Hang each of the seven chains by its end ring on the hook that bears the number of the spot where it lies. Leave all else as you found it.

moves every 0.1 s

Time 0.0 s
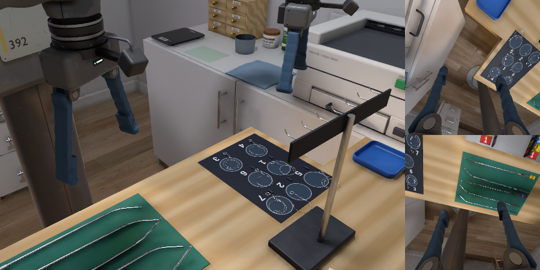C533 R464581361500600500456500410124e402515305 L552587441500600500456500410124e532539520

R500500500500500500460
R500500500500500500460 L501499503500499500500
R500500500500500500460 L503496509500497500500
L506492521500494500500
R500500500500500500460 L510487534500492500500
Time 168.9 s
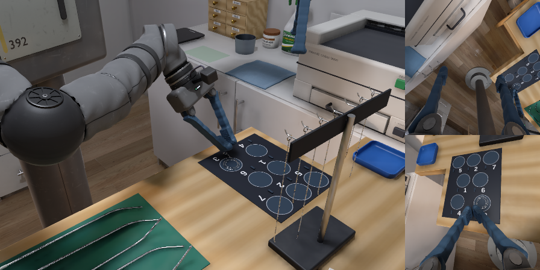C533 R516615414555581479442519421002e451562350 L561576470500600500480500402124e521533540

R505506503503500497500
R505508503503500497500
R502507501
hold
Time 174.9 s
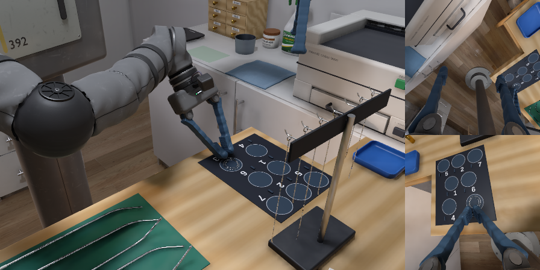C533 R514619411547583469427517434002e453562354 L561576470500600500480500402124e521533540

hold
R500498500
R501496501500499500500
R504495503500496498500
R507497506501493497500
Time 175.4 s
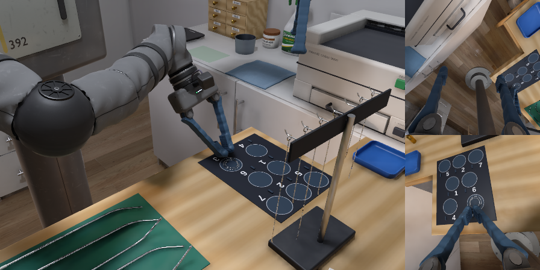C533 R515618412548583470428517433002e453561354 L561576470500600500480500402124e521533540

R506501505502494496500
R503503503
R501504501501499498500
R500502500
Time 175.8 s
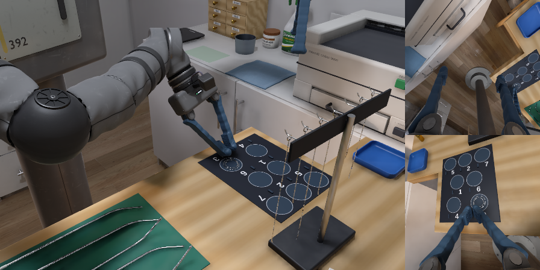C533 R516618413552581474432521430002e452563352 L561576470500600500480500402124e521533540

R498501499
R496501499
R494501498
R493500498
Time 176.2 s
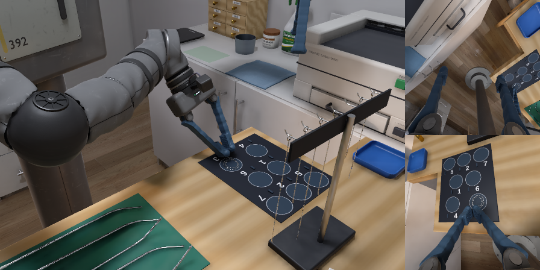C533 R515618413553581474432521430002e451564352 L561576470500600500480500402124e521533540

R495497498
R497495499
R500491500499497500500
R502490500497493501500
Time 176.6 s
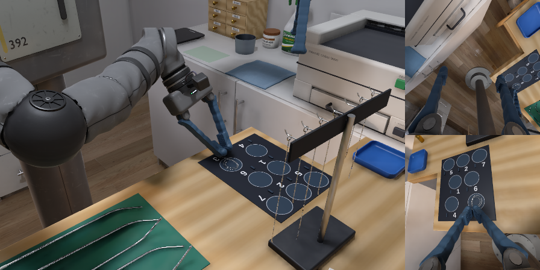C533 R514617412553581474432521429002e451563351 L561576470500600500480500402124e521533540

hold
hold
hold
hold
R499505500497496502500
